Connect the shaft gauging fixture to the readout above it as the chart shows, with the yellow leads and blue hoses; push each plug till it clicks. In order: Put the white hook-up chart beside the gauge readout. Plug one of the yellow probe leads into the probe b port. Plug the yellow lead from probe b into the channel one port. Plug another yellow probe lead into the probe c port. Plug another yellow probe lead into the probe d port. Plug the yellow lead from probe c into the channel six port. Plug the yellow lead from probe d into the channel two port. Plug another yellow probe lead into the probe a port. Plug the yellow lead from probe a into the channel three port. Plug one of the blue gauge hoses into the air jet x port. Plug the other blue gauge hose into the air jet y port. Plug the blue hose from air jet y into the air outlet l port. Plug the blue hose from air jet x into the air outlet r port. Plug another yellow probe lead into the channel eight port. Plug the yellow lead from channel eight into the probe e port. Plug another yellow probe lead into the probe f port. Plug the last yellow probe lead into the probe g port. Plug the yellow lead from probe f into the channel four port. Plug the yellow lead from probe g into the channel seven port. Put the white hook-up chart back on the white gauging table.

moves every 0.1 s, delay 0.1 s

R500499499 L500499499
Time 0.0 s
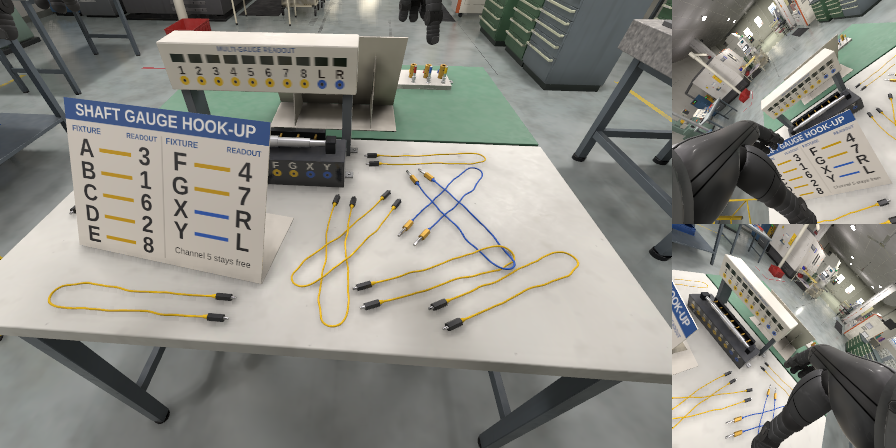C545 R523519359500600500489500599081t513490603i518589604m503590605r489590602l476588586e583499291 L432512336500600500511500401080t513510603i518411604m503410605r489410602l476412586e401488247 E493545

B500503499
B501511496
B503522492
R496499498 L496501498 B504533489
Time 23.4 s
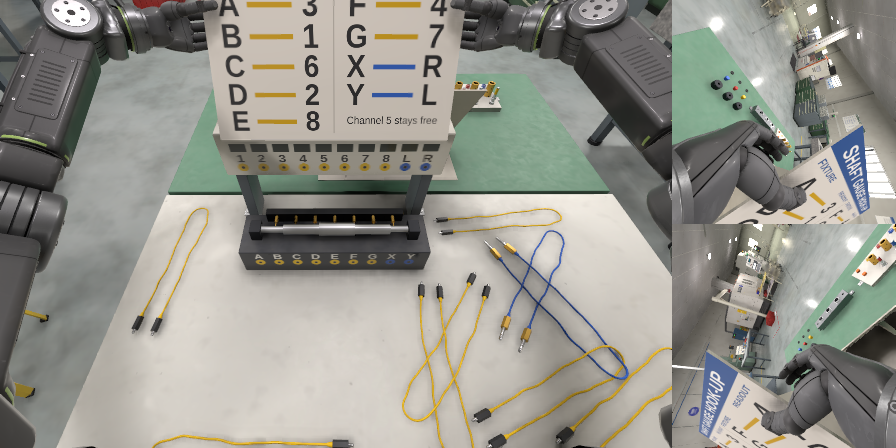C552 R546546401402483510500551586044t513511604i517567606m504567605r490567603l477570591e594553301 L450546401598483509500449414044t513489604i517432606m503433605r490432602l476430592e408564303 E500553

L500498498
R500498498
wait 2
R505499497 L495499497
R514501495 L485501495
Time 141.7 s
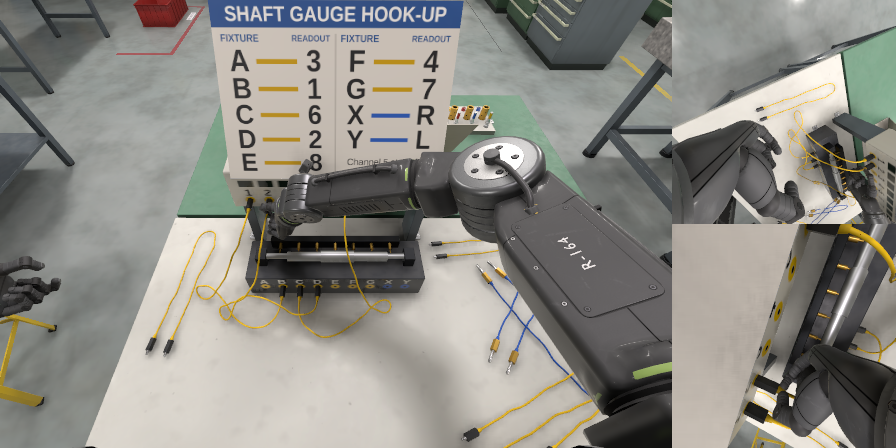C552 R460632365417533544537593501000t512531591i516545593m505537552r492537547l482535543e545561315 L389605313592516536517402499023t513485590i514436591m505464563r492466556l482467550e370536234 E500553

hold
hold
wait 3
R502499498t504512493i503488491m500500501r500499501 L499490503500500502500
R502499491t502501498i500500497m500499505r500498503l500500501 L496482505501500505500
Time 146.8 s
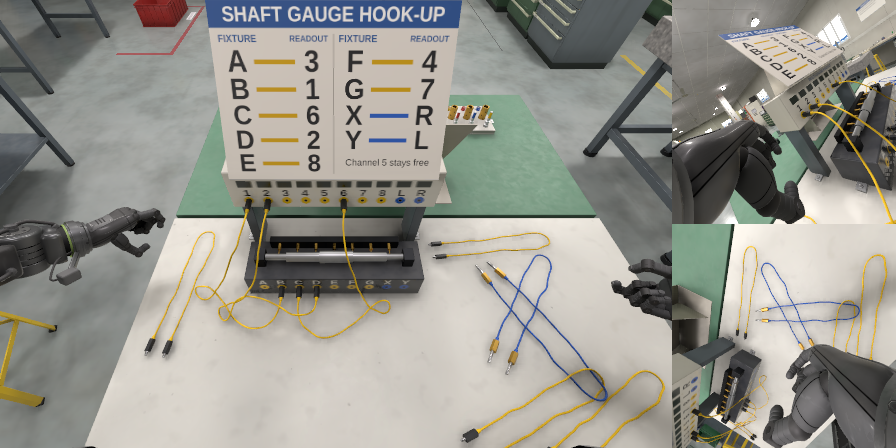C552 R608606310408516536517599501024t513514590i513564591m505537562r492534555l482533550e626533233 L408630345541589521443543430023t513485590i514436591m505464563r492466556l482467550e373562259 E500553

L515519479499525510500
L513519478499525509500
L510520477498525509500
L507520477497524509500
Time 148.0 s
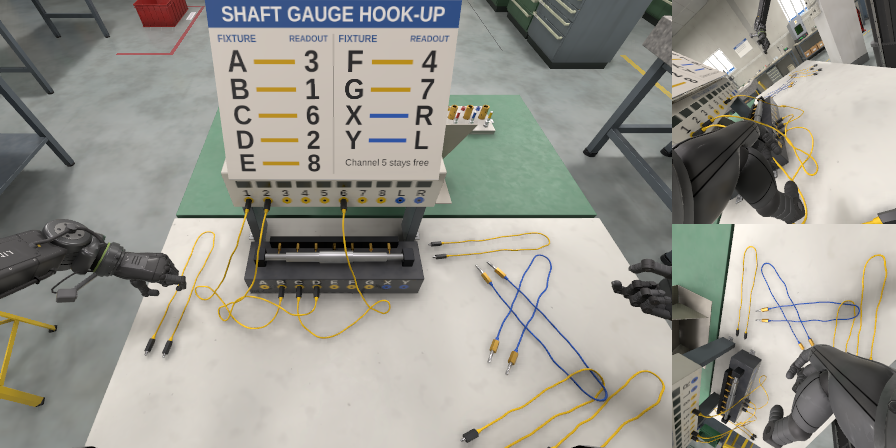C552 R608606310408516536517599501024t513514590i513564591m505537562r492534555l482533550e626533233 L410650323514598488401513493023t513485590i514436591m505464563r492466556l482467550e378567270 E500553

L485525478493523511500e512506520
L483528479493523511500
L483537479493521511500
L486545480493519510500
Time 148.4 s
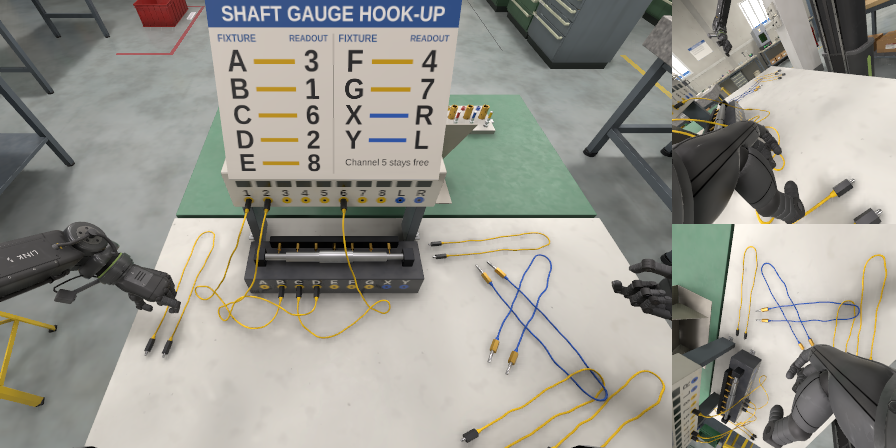C552 R608605310408516536517599501024t513514590i513564591m505537562r492534555l482533550e626533233 L405659316498598479401502517023t513485590i514436591m505464563r492466556l482467550e382570276 E500553

L491547483495514507500
L497543487498509504500
L500530491
hold
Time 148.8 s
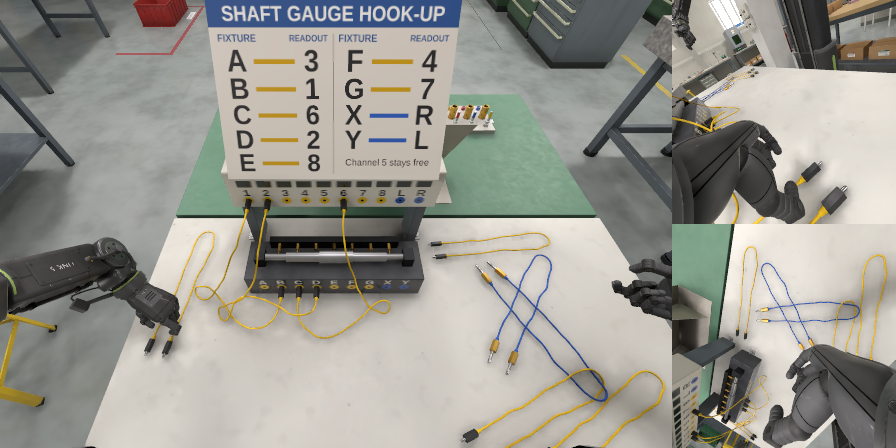C552 R608606310408516536517599501024t513514590i513564591m505537562r492534555l482533550e626533233 L403673311490596476404497529023t513485590i514436591m505464563r492466556l482467550e389578281 E500553

hold
hold
hold
hold
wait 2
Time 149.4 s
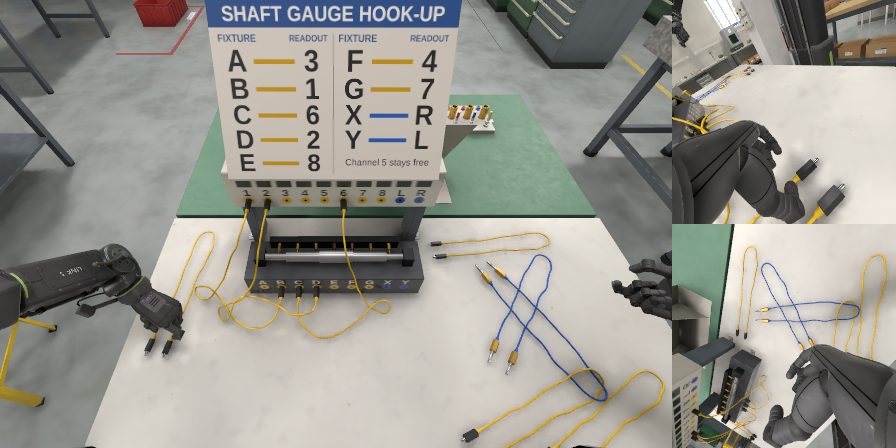C552 R608605310408516536517599501024t513514590i513564591m505537562r492534555l482533550e626533233 L403675311489597476405497529023t513485590i514436591m505464563r492466556l482467550e389579281 E500553

R499499498
R498499498 L498500499
hold
R498500499
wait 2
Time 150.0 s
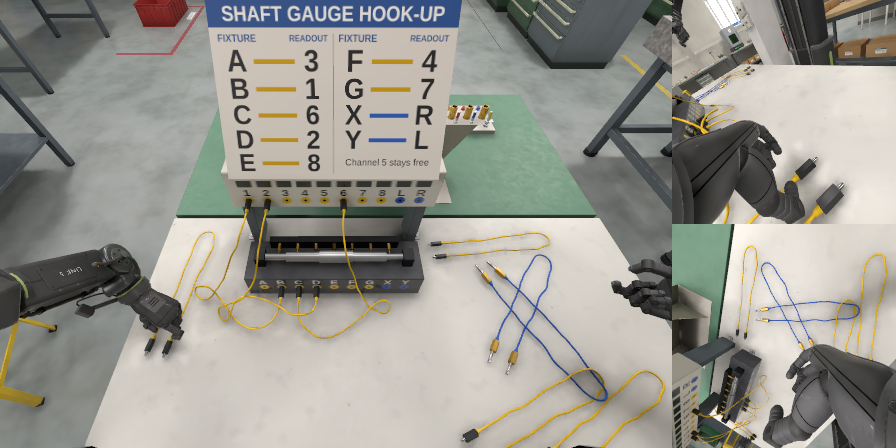C552 R608606310408516536517599501024t513514590i513564591m505537562r492534555l482533550e626533233 L402675311489597476404497529023t513485590i514436591m505464563r492466556l482467550e390579281 E500553

R499499499 L499505500t501495500i500504500
L499511501
L499518501500499500500i500504500
L500523501i500504501
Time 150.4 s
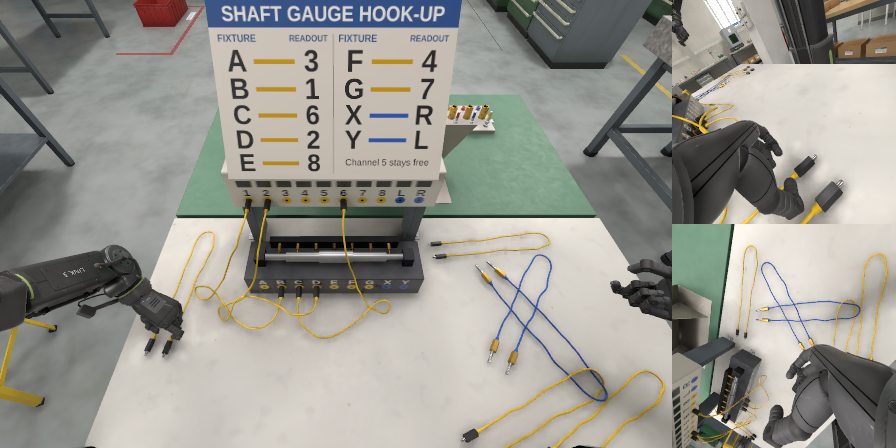C552 R608605310408516536517599501024t513514590i513564591m505537562r492534555l482533550e626533233 L402677311490597476404497529017t514481590i514439591m505464563r492466556l482467550e392582282 E500553

L499523500i501504501
L500521500t500498500
L500514499500500501500t500497500i500502500
Lt500499500i500502499m500500499l501500499
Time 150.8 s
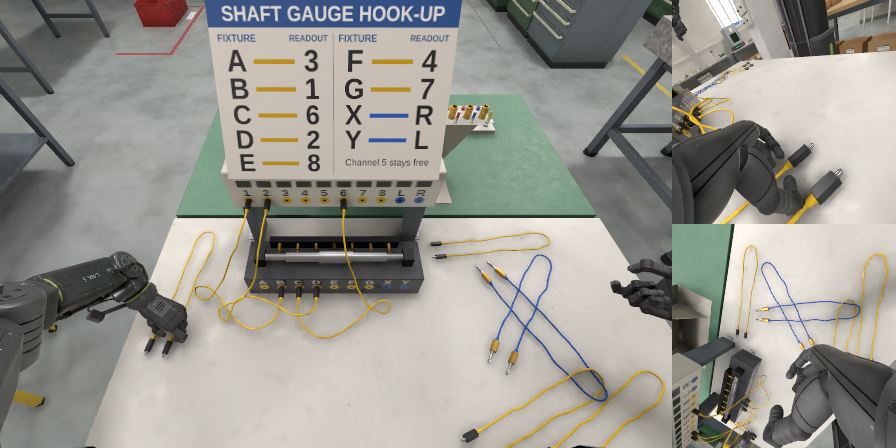C552 R608605310408516536517599501024t513514590i513564591m505537562r492534555l482533550e626533233 L402684312490596476404497528013t514479590i515443592m505464563r492466556l482467550e399589284 E500553

Lt500497499i500506498m500500498r500500498l501500498
Lt500494497i501508497m500500497
Lt500492497i501508497r500500497l500500498
Lt500501501i499496502m500500502r500500501l500500501
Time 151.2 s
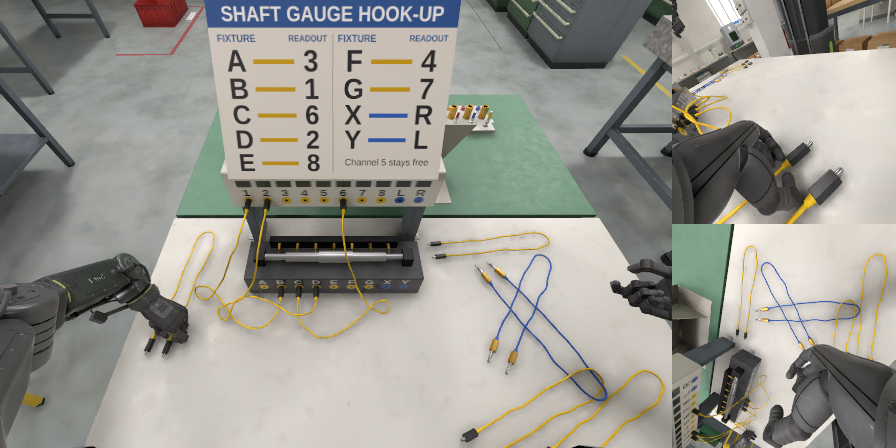C552 R608605310408516536517599501024t513514590i513564591m505537562r492534555l482533550e626533233 L402685312489596476404496529004t514474588i516450589m505464560r492466554l482467548e400589284 E500553

Lm500500502
hold
Lt500504502i499494503
Li499494502m500500501
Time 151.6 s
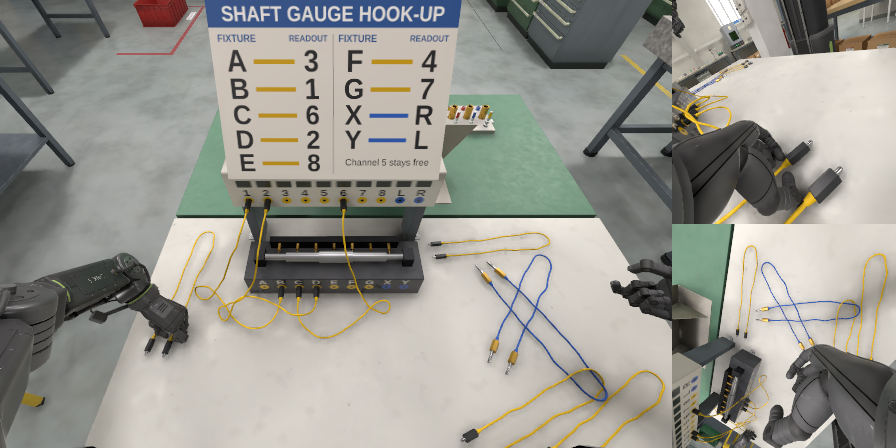C552 R608606310408516536517599501024t513514590i513564591m505537562r492534555l482533550e626533233 L402685312489596476404496529009t514477590i515446590m505464562r492466555l482467550e399589284 E500553

L499500499t500503501
Li499495502
Li499496502
hold
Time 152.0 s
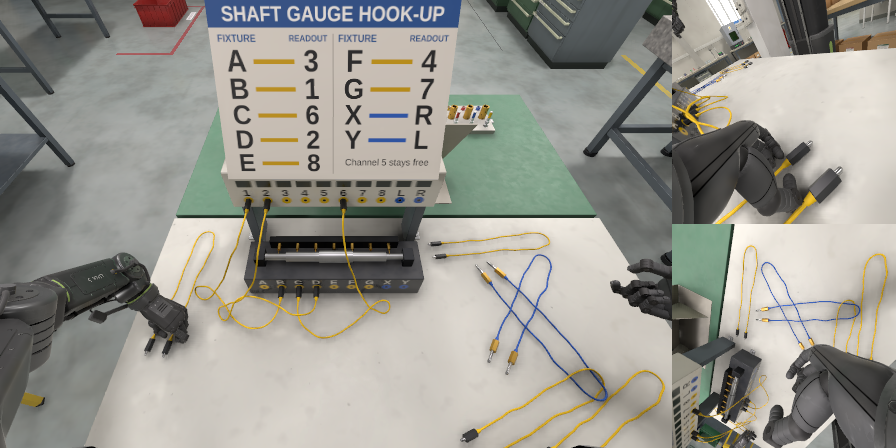C552 R608605310408516536517599501024t513514590i513564591m505537562r492534555l482533550e626533233 L402684312489596476404496529013t514479591i514443591m505464563r492466555l482467550e399589284 E500553

hold
Li499497502
hold
L500501499
Lt500500501
Lt500499500
hold
Li499497503
Lt500499500
hold
hold
hold
hold
Li499497502
hold
hold
hold
hold
hold
hold
hold
Li499496502
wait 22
Li499497502
Li499497501
hold
hold
hold
hold
hold
Li499497502
hold
hold
Lt500500499
hold
hold
L500500499
L500494499t500500501
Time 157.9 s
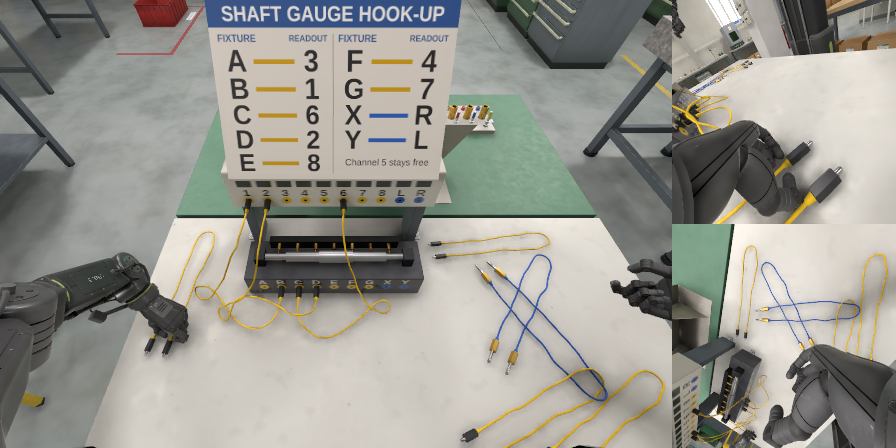C552 R608605310408516536517599501024t513514590i513564591m505537562r492534555l482533550e626533233 L402684312489596476404496529011t514477590i514443591m505464563r492466555l482467550e399589284 E500553

L500487498
L500481498
L500479498i500502499
L500484499501499499500
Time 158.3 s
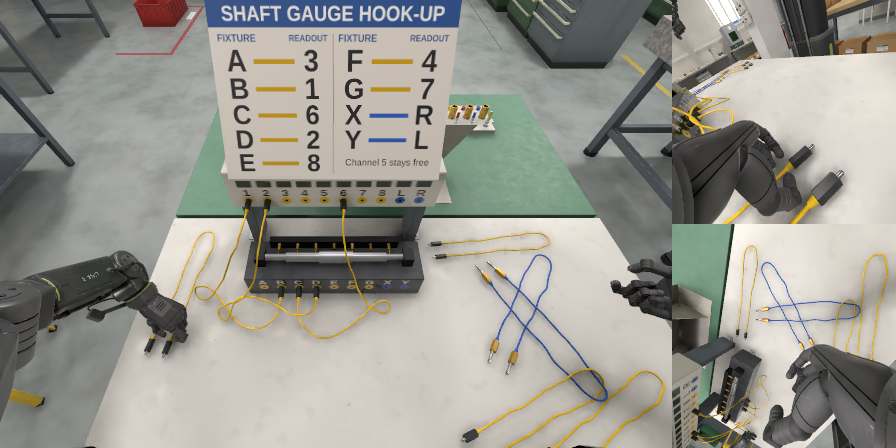C552 R608605310408516536517599501024t513514590i513564591m505537562r492534555l482533550e626533233 L402681311489596476404496529013t514477591i514441593m505464563r492466555l482467550e394584282 E500553

Li501503499
hold
L500499499
hold
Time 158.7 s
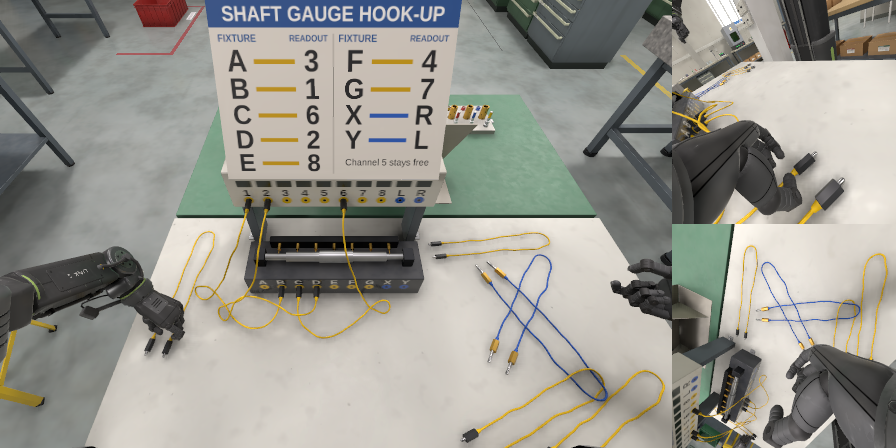C552 R608605310408516536517599501024t513514590i513564591m505537562r492534555l482533550e626533233 L402678312490597476404497528011t515477591i515444592m505464563r492466555l482467550e392582282 E500553

hold
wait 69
L500501499498498502500t500497500i500503500
L500503499496496504500t500498498i500504498m500500499
L500506499494492506500t500499500i500503500
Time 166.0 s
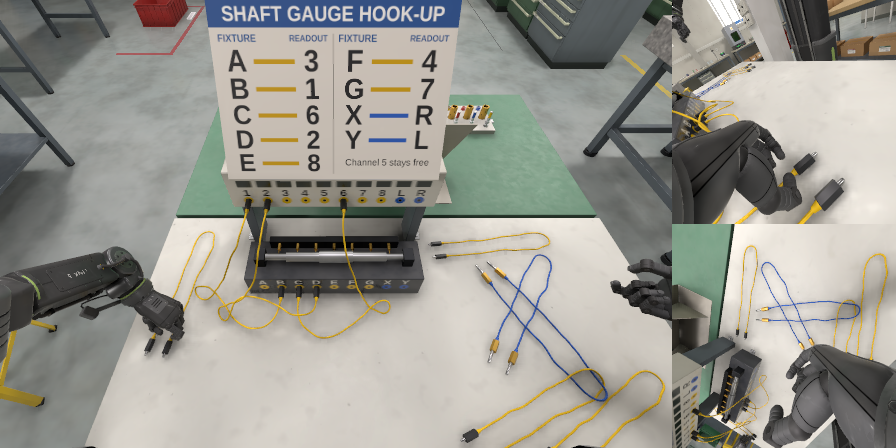C552 R608605310408516536517599501024t513514590i513564591m505537562r492534555l482533550e626533233 L402678311489596475404496526008t515476591i515446592m505464563r492466555l482467550e392582282 E500553

L500508499492490508500t500499499i500503499
L500509499491488509500t500494498i501507497m500500498r500500498l500500498
L500509500491489509500t500500499i500501500m500499501r500500501l500501500
L500512500494492507500t500500501i500498501r500500501
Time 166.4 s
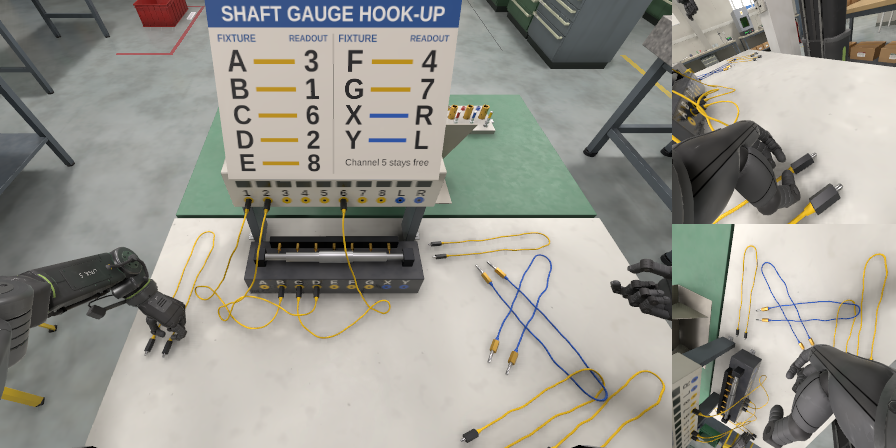C552 R608605310408516536517599501024t513514590i513564591m505537562r492534555l482533550e626533233 L402681311484592464402489516002t515472589i515451590m505464561r492466554l482467549e397585284 E500553

L500515500497495504500r500500501l500500501
L500513499
hold
hold
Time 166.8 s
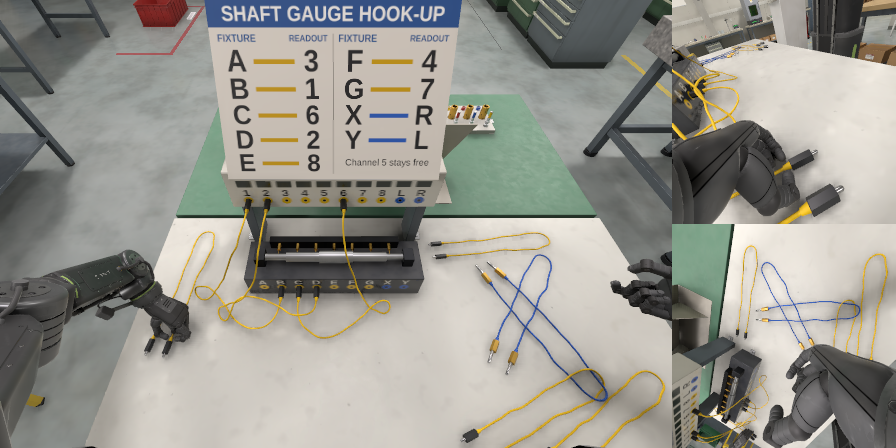C552 R608606310408516536517599501024t513514590i513564591m505537562r492534555l482533550e626533233 L402684311483590461402486512006t515474591i516448591m505463563r492466555l482467550e402590286 E500553

Li499499501
Li499498502
hold
Lt500496500i499500502
Lt500495500i500503502
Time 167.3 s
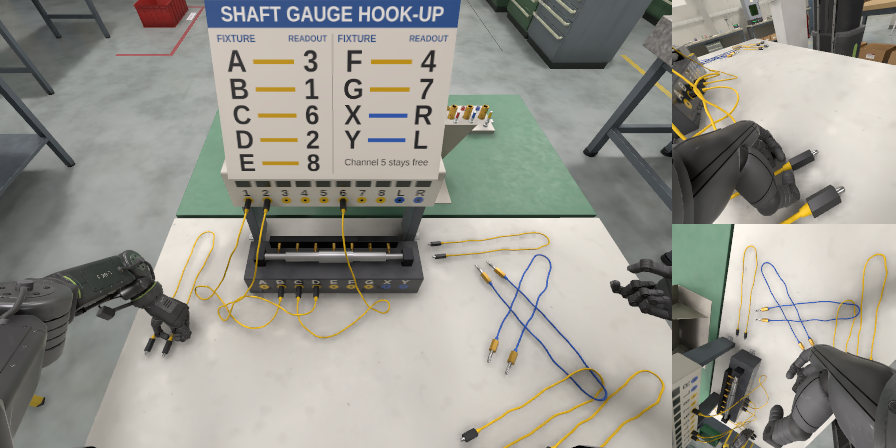C552 R608606310408515536517599501024t513514590i513564591m505537562r492534555l482533550e626533233 L402684312483590461402486512005t515474591i515448590m505463563r492466555l482467550e402590286 E500553

hold
Lt500497500i500503502
Lt500497500i500504501
hold
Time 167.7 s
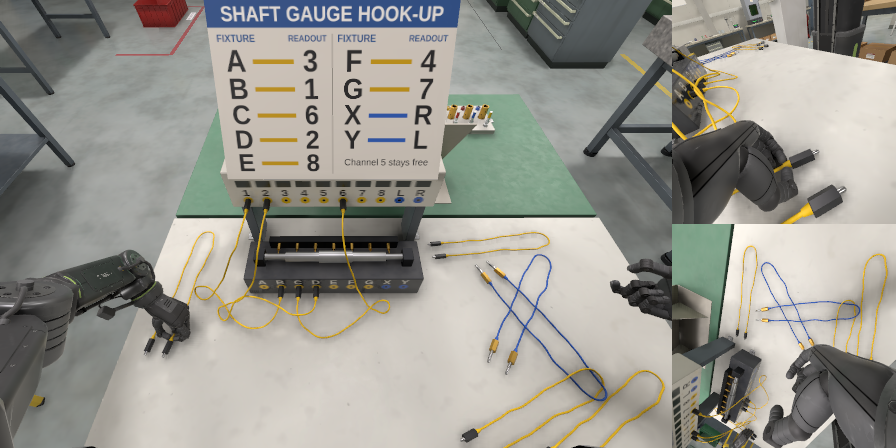C552 R608606310408515536517599501024t513514590i513564591m505537562r492534555l482533550e626533233 L402684312483590461402486512000t515469591i516453591m505463563r492466555l482467550e402590286 E500553

Lt500497497i500502499m500500499r500500499
Lt501490494i501508496m500500497r500500497l500500498
Lt502486491i502512493l501500498
Lt502487493m500500497
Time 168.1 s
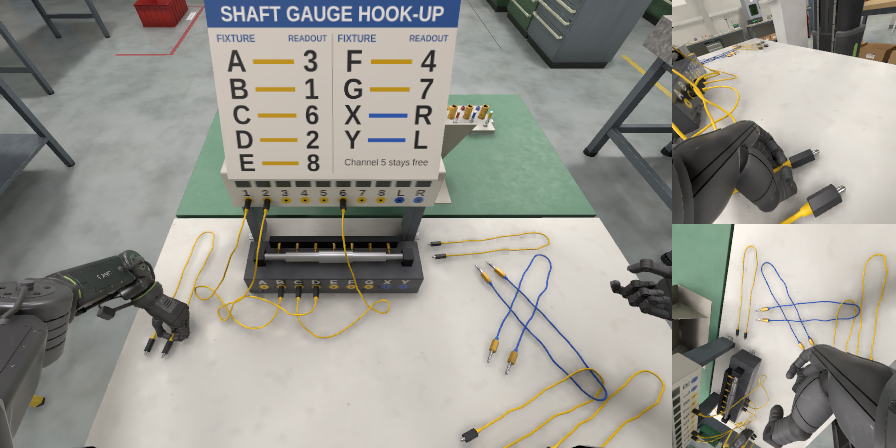C552 R608606310408515536517599501024t513514590i513564591m505537562r492534555l482533550e626533233 L402684312483590461402486512000t514468590i516454590m505463560r492466553l482467548e402590286 E500553

Lm500500497r500500498l501499498
Lr500500498
Lm500500497r500500498l500500498
Lr500500498l500500498
L499500498
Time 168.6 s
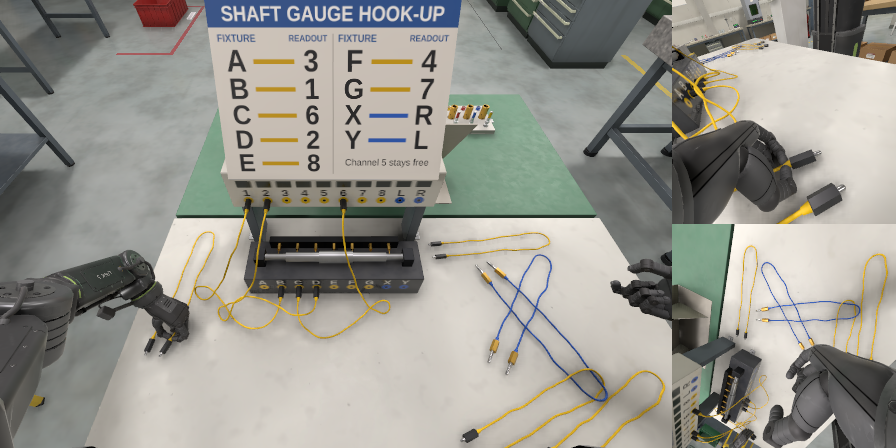C552 R608606310408516536517599501024t513514590i513564591m505537562r492534555l482533550e626533233 L402685311483590461402486512000t515468590i517455590m505463556r492466551l482466546e402590286 E500553

L499494498m500500498r500500498l500500498
L499487498
L499480498t502489494i501510495m500500498r500499498l500499498
L499477498t501493496i500506497m500500498
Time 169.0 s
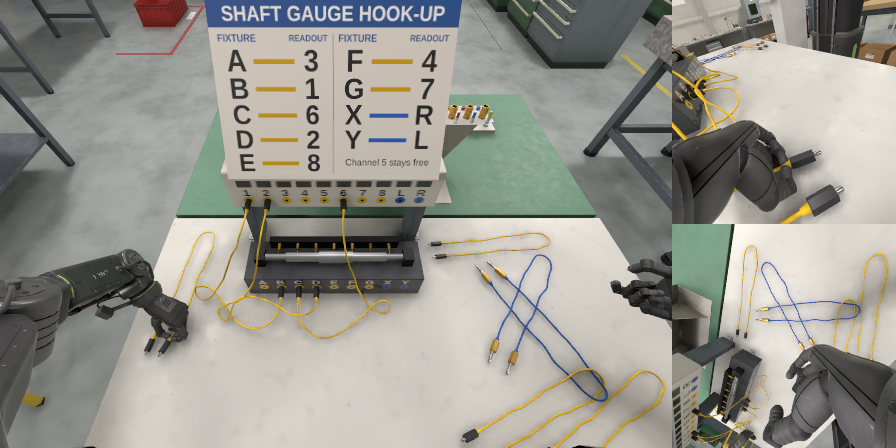C552 R608605310408516536517599501024t513514590i513564591m505537562r492534555l482533550e626533233 L402682311482590461402486512000t515468590i517455591m505463554r492466549l482466544e398586285 E500553

L499482498t501494497i500505498m500499498
Lr499499499
hold
hold
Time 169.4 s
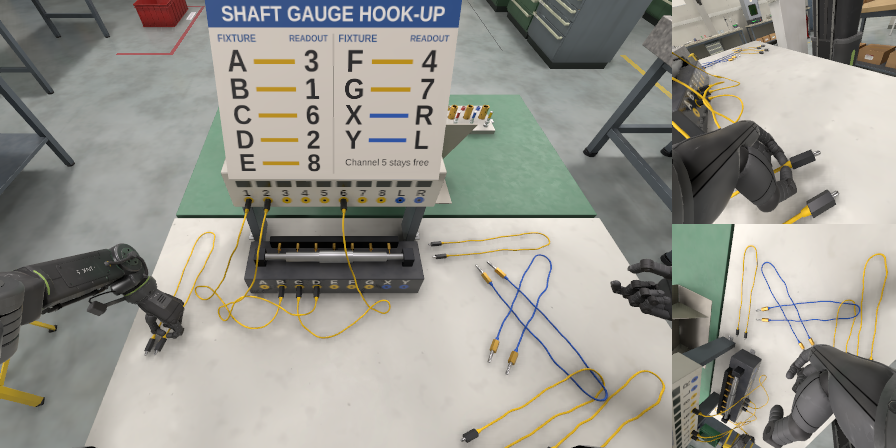C552 R608605310408516536517599501024t513514590i513564591m505537562r492534555l482533550e626533233 L402677311482590461402486512000t514468590i516454591m505462552r491465547l482465543e394582284 E500553

hold
hold
hold
L500488499
L501475499500501500500
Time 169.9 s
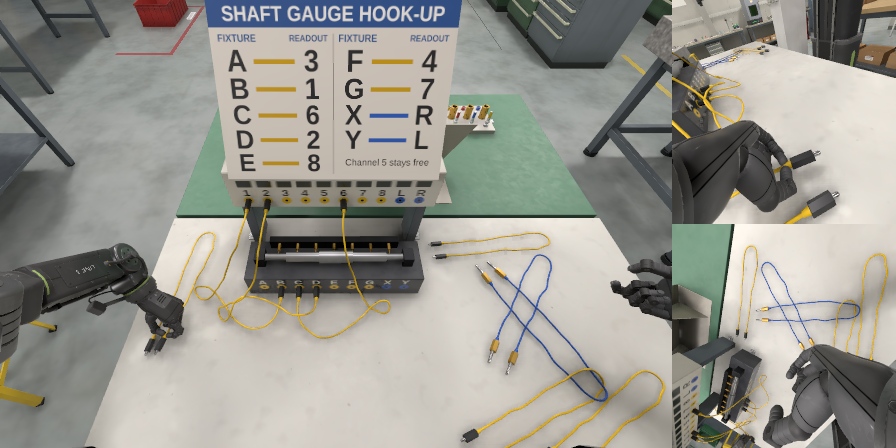C552 R608605310408516536517599501024t513514590i513564591m505537562r492534555l482533550e626533233 L402677311482590461402486512000t514468590i516454591m505462552r491465547l482465543e394582284 E500553

L502463499501506501500
L504459497502512502500i501506497r500499500
L506460497505517503500t501491496i501507496
L508464496507521503500t502490495i502509495
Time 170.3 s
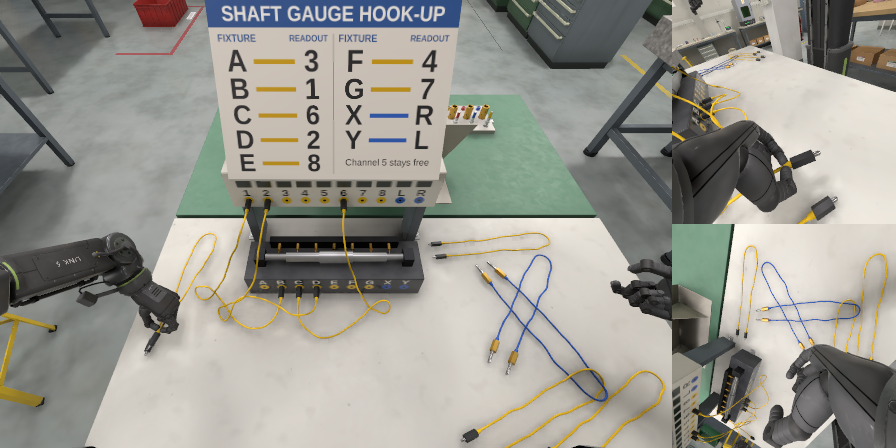C552 R608605310408516536517599501024t513514590i513564591m505537562r492534555l482533550e626533233 L403665311477591465404484521000t514468590i516455591m505462552r491464547l482465543e386572281 E500553

L510468496508522502500t502489494i502510494
L511472495509523502500t502487492i502511493
L512475495510523501500t502486492i502512493
L512477495510523500500
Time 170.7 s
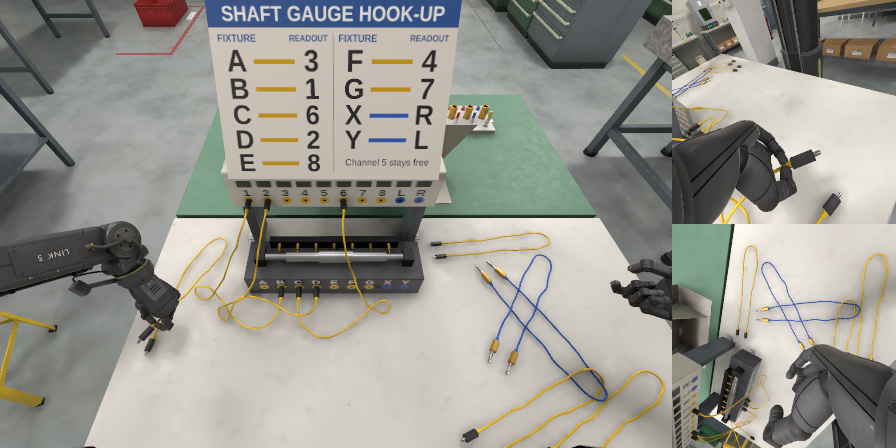C552 R608605310408516536517599501024t513514590i513564591m505537562r492534555l482533550e626533233 L406656310467593481412478542000t514468590i517455591m505462552r491464547l482465543e381564278 E500553

L513479495511523499500t502490495i501509495r500500499
L514481494511523498500t501494497i500506497
L516483494511523497500
L516484494511523497500e494490492
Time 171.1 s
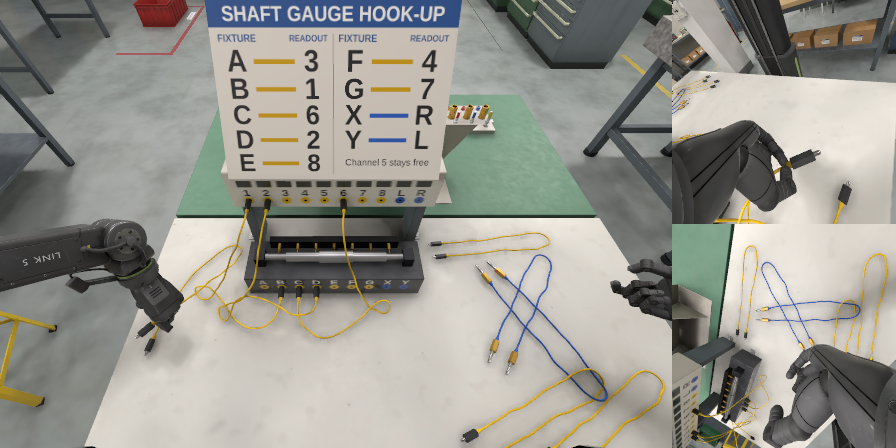C552 R608605310408516536517599501024t513514590i513564591m505537562r492534555l482533550e626533233 L411650310467594501425473560000t514468591i516455592m505462552r491464547l482465543e378560274 E500553

L516486495510523496500e495489494
L517487494510523496500t501492496
L518489494509524495500
L519490494509524495500
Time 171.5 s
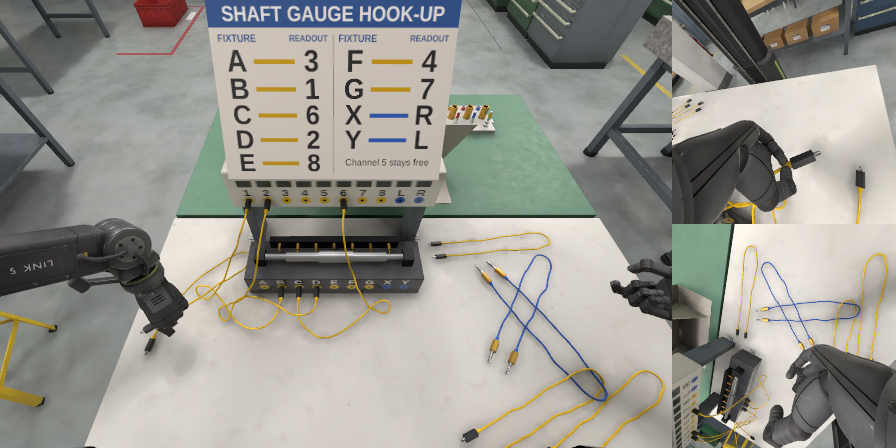C552 R608605310408516536517599501024t513514590i513564591m505537562r492534555l482533550e626533233 L416646309473594520441468574000t514468591i516455592m505462552r491464547l482465543e377557272 E500553

L519492495508524495500t502491495i502508495
L520493496508524495500t501492496i501507496
L520494496508524495500
L520495496507524495500t502491495i500508495
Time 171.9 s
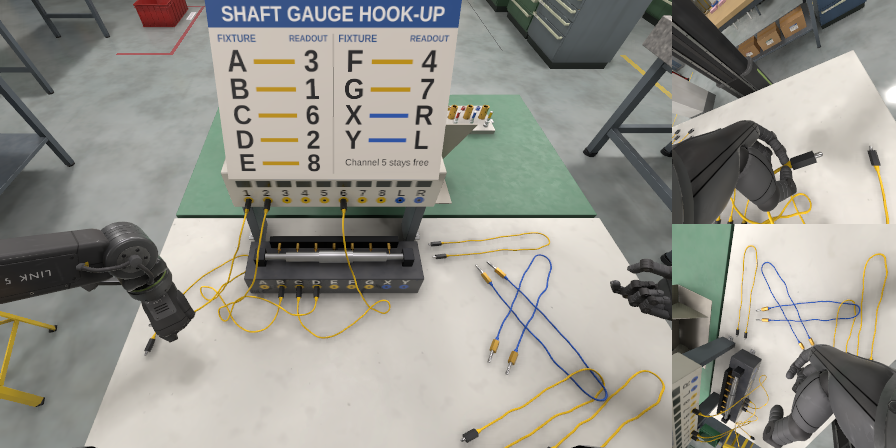C552 R608605310408516536517599501024t513514590i513564591m505537562r492534555l482533550e626533233 L423643308485593534460463584000t513468591i516455592m505462552r491464547l482465543e376556271 E500553

L521497496506524496500t502492496i501506496
L521498496506525496500t502491495i502508495
L521500497506525497500t502492496i501506496
L521501497506525498500t502491495i501508495
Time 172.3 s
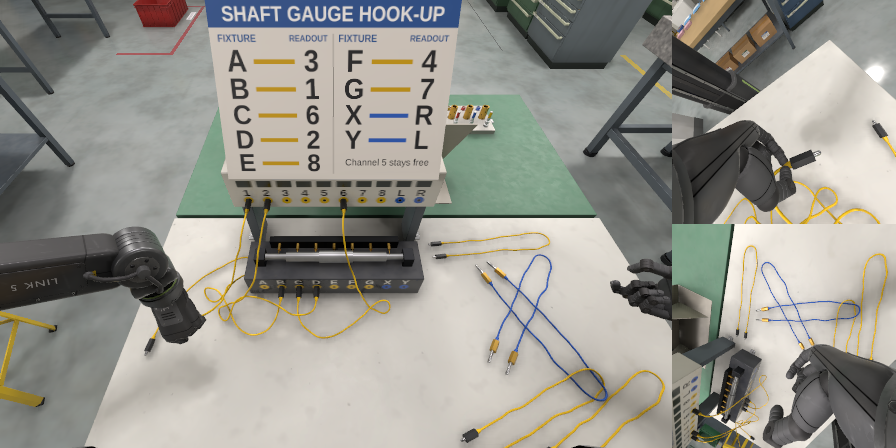C552 R608605310408516536517599501024t513514590i513564591m505537562r492534555l482533550e626533233 L430642308499591542482458589000t514468591i517455592m505462552r491464547l482465543e377557273 E500553

L521503498506525499500t502490495i501509495
L521504498506525499500t501493497i501506497
L521505499506525500500t502493497e510503517
L521506500507525500500
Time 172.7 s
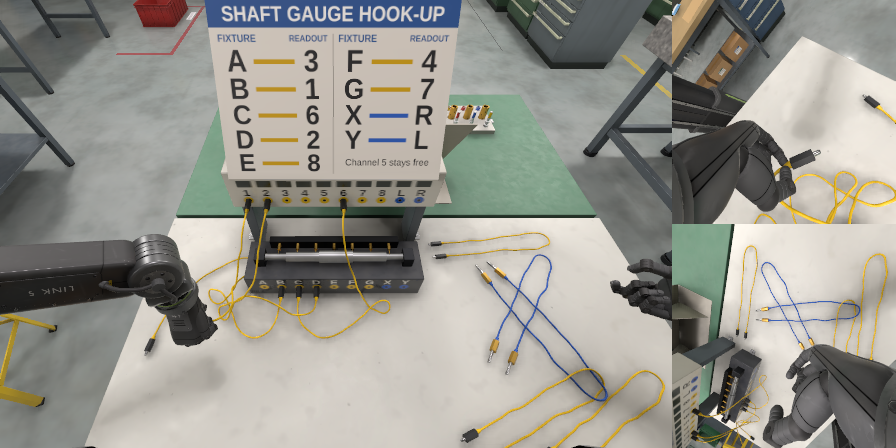C552 R608606310408516536517599501024t513514590i513564591m505537562r492534555l482533550e626533233 L437644307512588546506453588000t514468591i516454592m505462552r491464547l482465543e379559277 E500553

L520508501507525501500
L519510502508525501500
L518511502508525501500
L517512503509524501500
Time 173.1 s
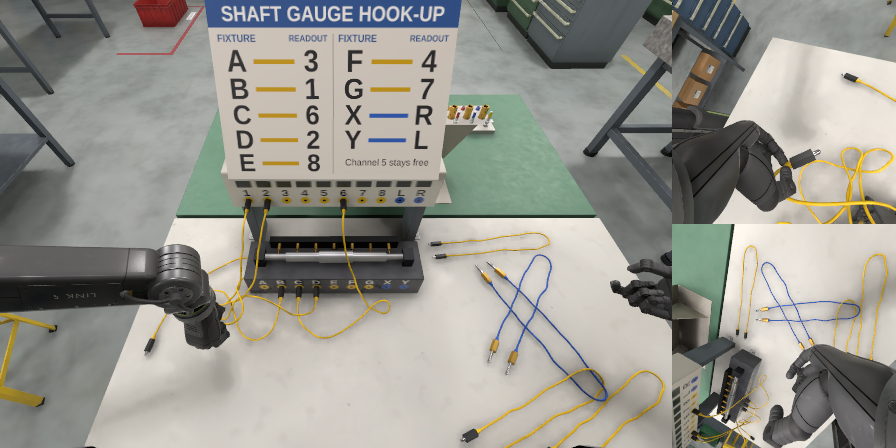C552 R608606310408516536517599501024t513514590i513564591m505537562r492534555l482533550e626533233 L444647308524584548530446579000t514468591i516454592m505462552r491464547l482465543e383561282 E500553

L516514504509524501500
L515516505509524500500t502492496
L514517506509524500500e513508513
L513519507509524499500t502491495i502508495
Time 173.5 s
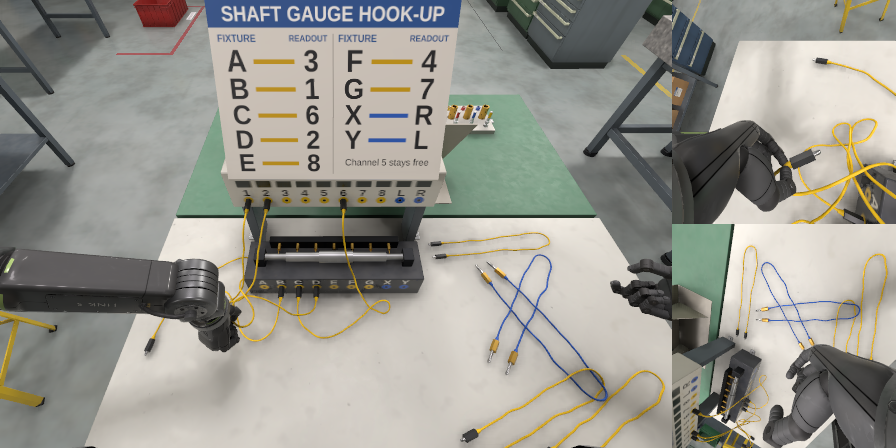C552 R608606310408516536517599501024t513514590i513564591m505537562r492534555l482533550e626533233 L449651310536580548549440563000t514468591i516454592m505462552r491464547l482465543e387564286 E500553

L511521509509524498500t502490494i502509494
L509523510509525498500t502488493i502510493
L508525513508525497500t502487493i500511493
L506527515507525496500t503486492i502513492
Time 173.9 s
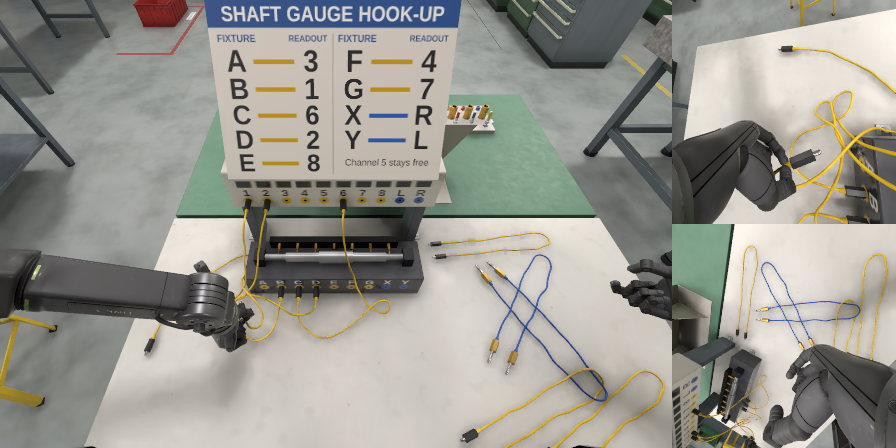C552 R608606310408516536517599501024t513514590i513564591m505537562r492534555l482533550e626533233 L453658313550575544562434542000t514468590i516455591m505462552r491464547l482465543e390567289 E500553

L505532519506524495500e510515504
L503536522504522495500e512517505
L501537523503516496500
L500534522502510498500
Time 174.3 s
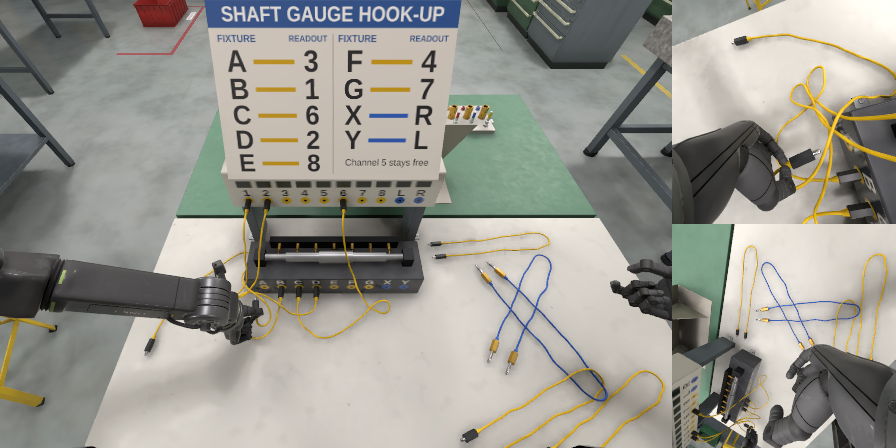C552 R608606310408516536517599501024t513514590i513564591m505537562r492534555l482533550e626533233 L456669320563570533566429523000t514467590i516455591m505462552r491464547l482465543e394572291 E500553

L499524515
L499513509
hold
Lt502490495i502509495
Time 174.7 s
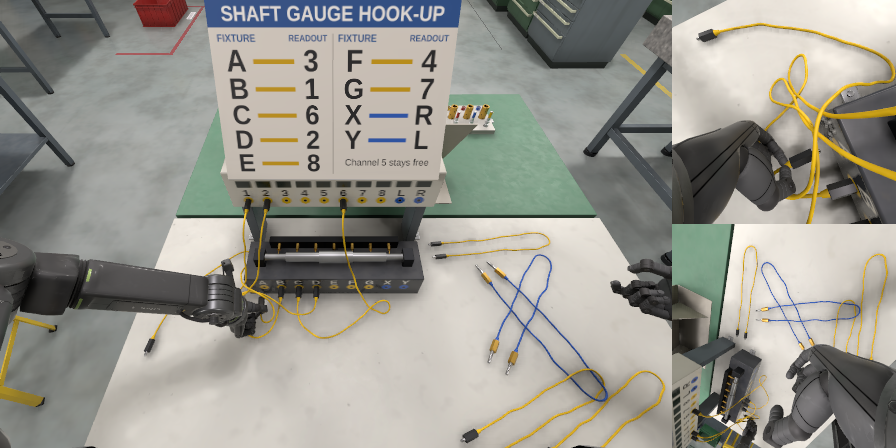C552 R608606310408516536517599501024t513514590i513564591m505537562r492534555l482533550e626533233 L456675324565569531567428520000t514467590i516455591m505462552r491464547l482465543e397575292 E500553

Lt502494497i501506497
hold
hold
hold
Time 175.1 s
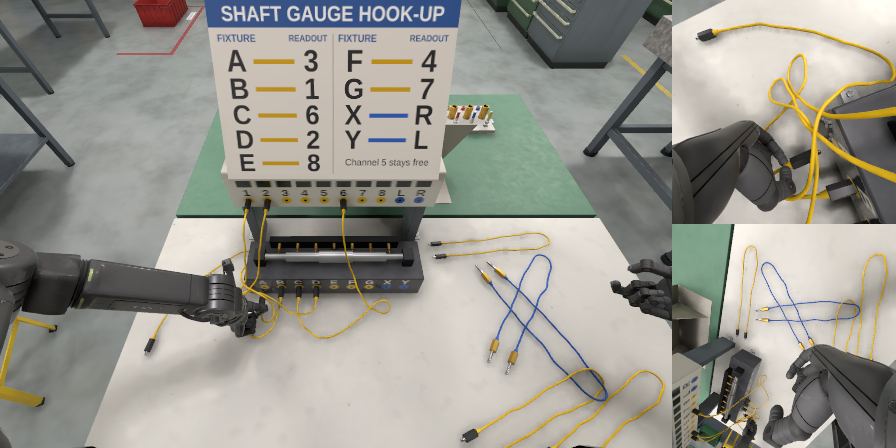C552 R608606310408516536517599501024t513514590i513564591m505537562r492534555l482533550e626533233 L456675324565569532567428520000t514468591i516455592m505462552r491464547l482465543e397575292 E500553

hold
L500500502
L501500505
L501499509
L501499510
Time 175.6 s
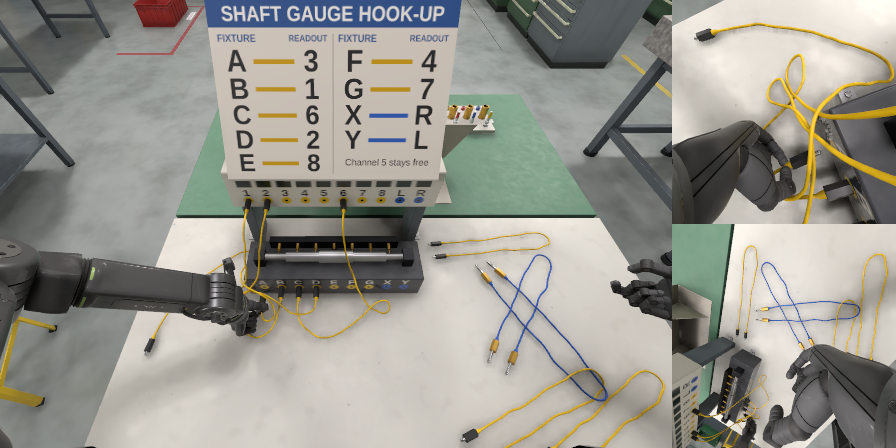C552 R608605310408516536517599501024t513514590i513564591m505537562r492534555l482533550e626533233 L456675325565569532567428520000t514468591i516455592m505462552r491464547l482465543e398575293 E500553

L500499511
L499500511
hold
L499500504
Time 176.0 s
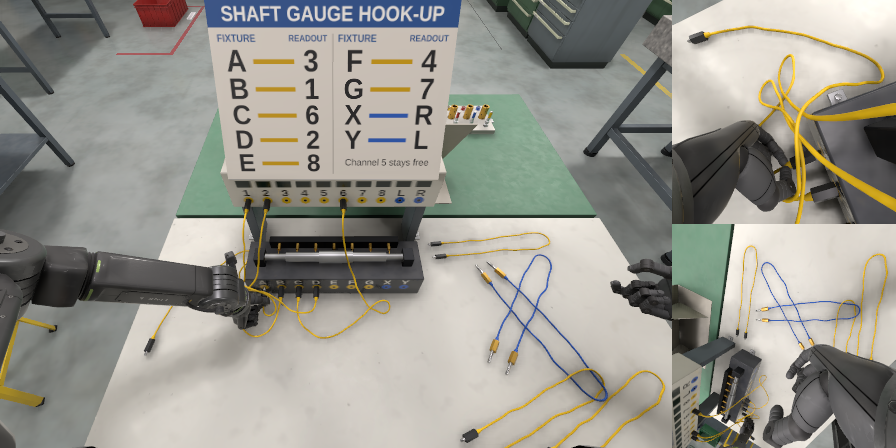C552 R608606310408516536517599501024t513514590i513564591m505537562r492534555l482533550e626533233 L456675329565569531567428520000t513468591i516454592m505462552r491464547l482465543e399574294 E500553

hold
Lt502492496i501508496
Lt502490495i502509495
Lt502489494i502510494
Lt503488493i503511493
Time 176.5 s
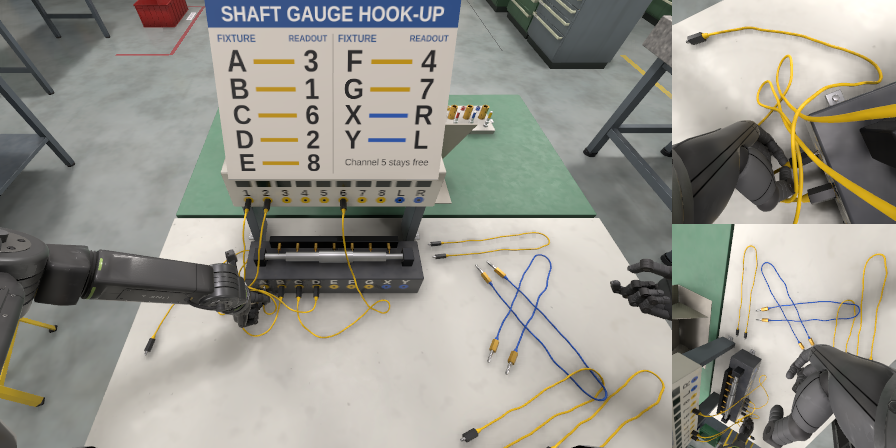C552 R608605310408515536517599501024t513514590i513564591m505537562r492534555l482533550e626533233 L456675329565569532567428520000t513468591i516454592m505462552r491464547l482465543e400575295 E500553

Lt503487492i503512492
Lt504486491i503513491
Lt503486492
Li503513492
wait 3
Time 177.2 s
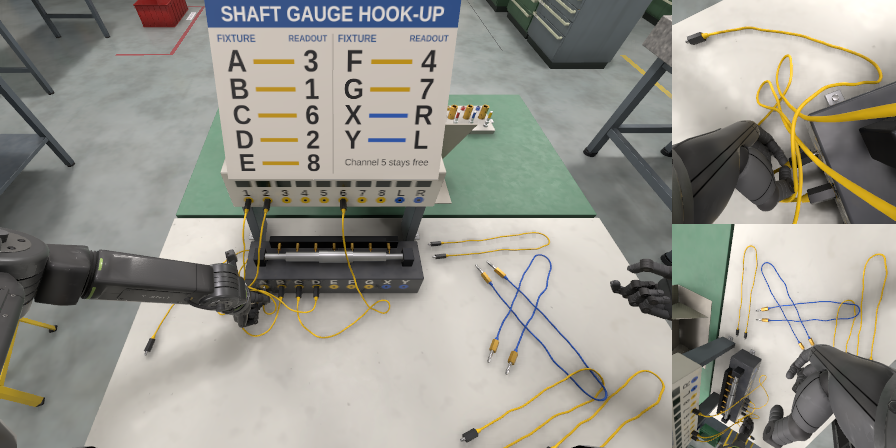C552 R608606310408515536517599501024t513514590i513564591m505537562r492534555l482533550e626533233 L456675329565569532567428520000t513467591i516454592m505462552r491464547l482465543e400575295 E500553

L498499501
L497500501
L496500502
L497500505
L497500509
